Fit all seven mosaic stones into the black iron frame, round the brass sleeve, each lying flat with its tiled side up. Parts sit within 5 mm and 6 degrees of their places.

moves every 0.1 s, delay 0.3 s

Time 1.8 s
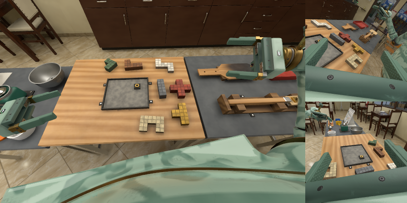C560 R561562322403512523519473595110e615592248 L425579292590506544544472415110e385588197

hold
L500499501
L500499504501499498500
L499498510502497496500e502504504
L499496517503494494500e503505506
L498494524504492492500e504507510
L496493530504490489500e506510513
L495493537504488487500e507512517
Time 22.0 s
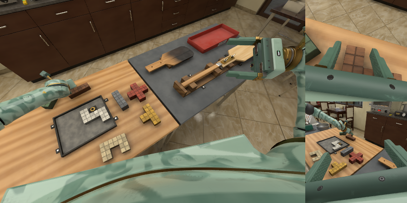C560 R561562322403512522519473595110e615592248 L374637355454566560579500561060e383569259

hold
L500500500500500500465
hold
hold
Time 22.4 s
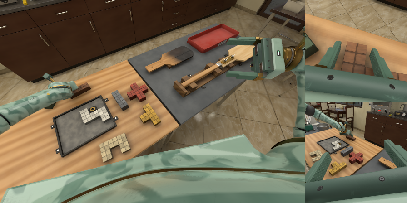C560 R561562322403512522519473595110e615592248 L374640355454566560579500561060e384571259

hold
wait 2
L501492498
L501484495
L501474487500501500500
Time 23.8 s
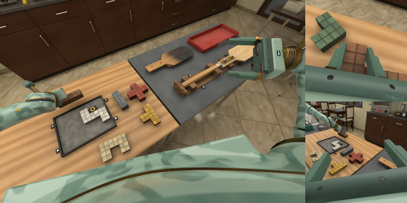C560 R561562322403512522519474595110e616592248 L376627327457565562582500557040e369560234

L502499467500502499500
L502502481
L501504491
L501508497
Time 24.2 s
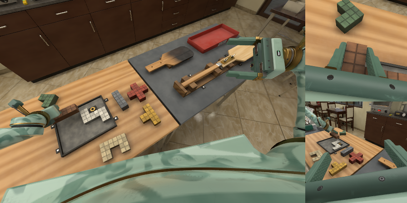C560 R561562322403512522519473595110e616592248 L377627308459565563584500555040e365554221

L501510499
L501506499
L500501499
hold
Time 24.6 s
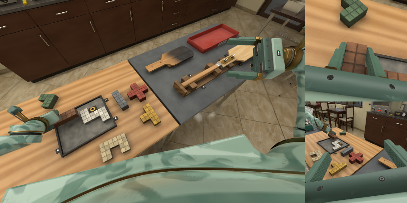C560 R561562322403512522519474595110e616592248 L377631306459565563584500554040e365555221

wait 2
L501499500
L502500500
L502502500
L501504499
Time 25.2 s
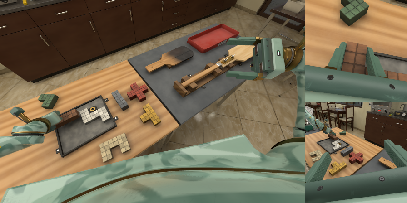C560 R561562322403512522519474595110e616592248 L377632306459565563584500554040e365556221

L500504499
L501504499
L501503499e501501504
L500503499e500499503
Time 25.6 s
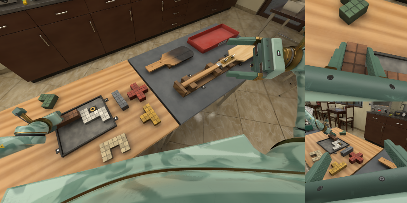C560 R561562322403512522519474595110e616592248 L377634306459565563584500554040e366557222

L500503500
L501504499
L501504499
L501504499
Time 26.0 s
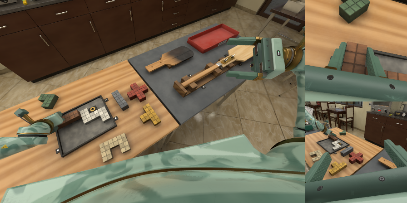C560 R561562322403512522519474595110e616592248 L377636306459565563584500555040e366557223

L501504499
L500504499
L500504499
L501503500
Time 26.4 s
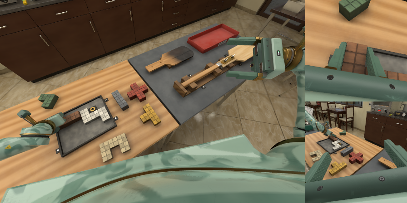C560 R561562322403512522519474595110e616592248 L377638306459565563584500554040e366559223

L500498499
hold
L500498500
hold
